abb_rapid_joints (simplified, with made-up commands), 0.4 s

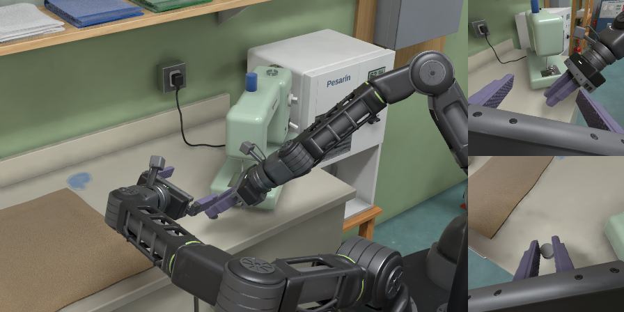R joints -33 39 11 109 75 -19 94, 536 211 80, 59 46 -66, 61 -79 0, 23. L joints -77 -49 -87 102 2 61 77, 496 301 198, 44 -84 -33, -89 -36 -28, 110. Torso joints 527. Camera -505 941 935, 69 -53 -49, -60 -80 1
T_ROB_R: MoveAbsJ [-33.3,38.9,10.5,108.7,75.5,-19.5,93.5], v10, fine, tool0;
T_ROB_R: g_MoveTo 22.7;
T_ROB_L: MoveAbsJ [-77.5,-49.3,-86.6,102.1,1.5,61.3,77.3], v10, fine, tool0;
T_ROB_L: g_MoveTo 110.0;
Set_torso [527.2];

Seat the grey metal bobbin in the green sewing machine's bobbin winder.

T_ROB_R: MoveAbsJ [-34.9,29.9,15.1,104.2,106.3,-30.6,68.8], v300, fine, tool0;
T_ROB_R: g_MoveTo 0.0;
